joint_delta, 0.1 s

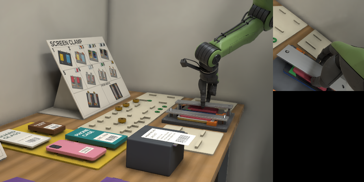R joints -35 25 103 -99 146, 97 -388 50, -2 -3 -100, -73 -68 4, 39, tips 15 20 124, 23 74 125, 7 73 125, -10 43 55. Torso joints 903. Base. Camera 902 616 345, -45 -87 -20, -89 45 4

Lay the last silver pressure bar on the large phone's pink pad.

R498500502503502485t501520495i500489498m500490497r500500500 B500500500
